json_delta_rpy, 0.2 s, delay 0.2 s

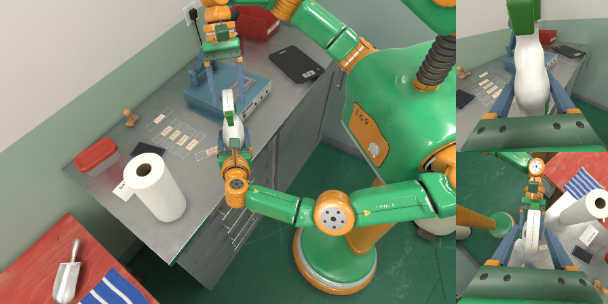R 402 -179 298, 9 48 -87, 98 -18 1, 56. L 402 -191 158, -18 -95 -25, -98 18 1, 60. Camera 460 300 746, -4 -59 -81, -97 23 -12

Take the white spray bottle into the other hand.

{"right": {"position": {"x": -10.2, "y": -21.5, "z": 30.7}, "rotation": {"roll": 0.3, "pitch": -1.8, "yaw": -1.3}, "grip": 0.98}, "left": {"grip": 0.63}}
